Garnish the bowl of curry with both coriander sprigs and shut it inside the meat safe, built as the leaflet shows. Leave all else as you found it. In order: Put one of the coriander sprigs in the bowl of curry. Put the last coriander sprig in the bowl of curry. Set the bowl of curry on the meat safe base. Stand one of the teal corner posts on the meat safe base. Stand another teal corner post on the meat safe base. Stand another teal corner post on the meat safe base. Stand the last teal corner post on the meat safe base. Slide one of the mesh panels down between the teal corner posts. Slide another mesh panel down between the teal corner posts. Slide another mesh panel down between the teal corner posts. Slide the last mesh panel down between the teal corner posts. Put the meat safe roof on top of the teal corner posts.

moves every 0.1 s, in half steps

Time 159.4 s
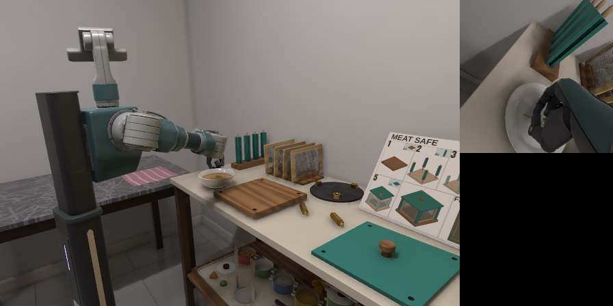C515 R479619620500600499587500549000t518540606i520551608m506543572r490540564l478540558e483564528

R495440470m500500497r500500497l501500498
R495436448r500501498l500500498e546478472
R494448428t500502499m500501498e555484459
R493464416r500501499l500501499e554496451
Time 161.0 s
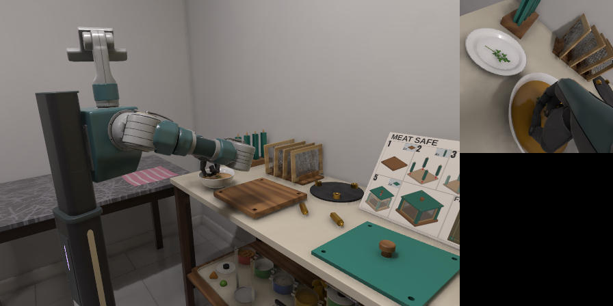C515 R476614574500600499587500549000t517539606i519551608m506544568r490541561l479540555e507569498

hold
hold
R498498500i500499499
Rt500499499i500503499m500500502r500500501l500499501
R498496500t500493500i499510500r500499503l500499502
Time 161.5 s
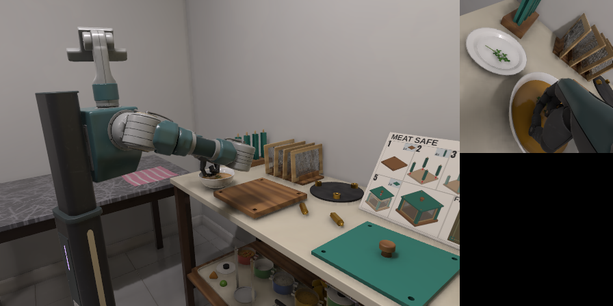C515 R475614574500600499587500549000t517539606i519552608m506544568r490541561l479540555e507569498

R498492500t500490500i498514500m500501504r500499505l500498503
R498480500t500490501m500500502r500499503e504488502
R496466500m500500502r500500502l500500502e507478505
R497446510t500498500m500500502
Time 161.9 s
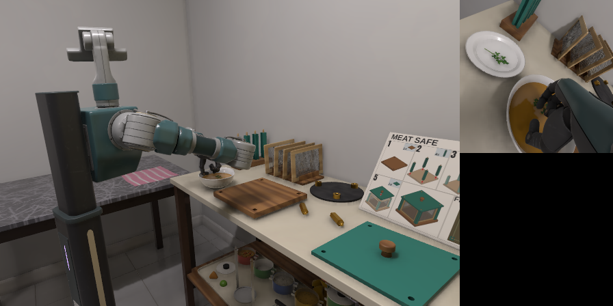C515 R476610574500600499587500549011t517529606i517565608m507544572r490540565l478538559e507567499

R498434528500498500500m500499503
R501446560500496500500i500499500
R502470588500496500500i500499500
R503490604500494500500
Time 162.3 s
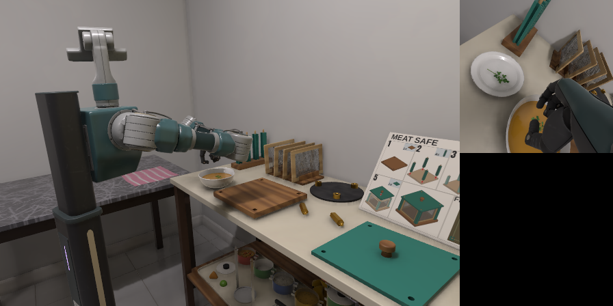C515 R476600585500600499586501551011t517529606i517565608m507543574r490540566l478539559e504561507

R503500606502494500500e459482562
R503512604502494500500e455486560
R503528598502494500500e449496559
R502544588
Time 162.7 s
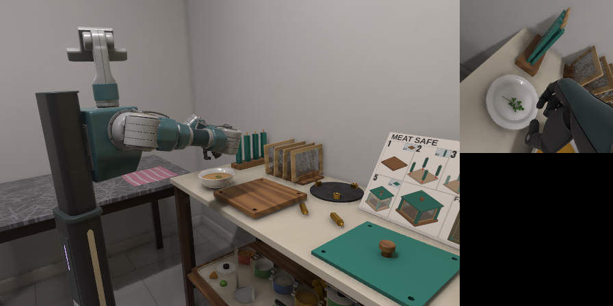C515 R477602607499600498584502555010t517529606i517565608m507543574r490540566l478539559e495558520

R502550572502496498500
R500542550
R501528532
R499514516
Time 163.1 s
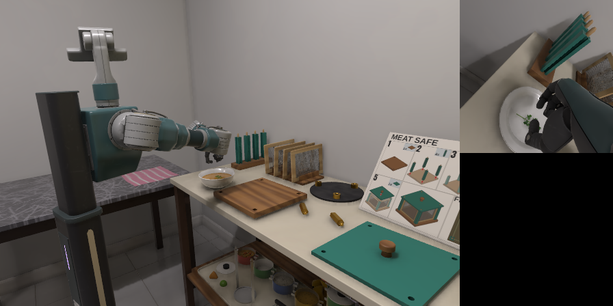C515 R478610619500600498583501556010t517529606i517565608m507543574r490540566l478539559e487560527

R500506504
hold
hold
R498512498500498500500
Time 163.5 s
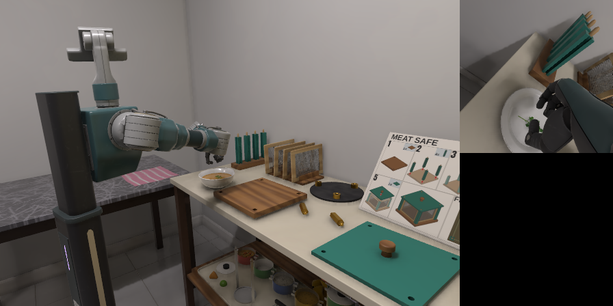C515 R478611620500600499583501556010t517529606i517565608m507543574r490540566l478539559e486561527

R498528498
R500542498500498500500
R500548498502496500500
R498544498
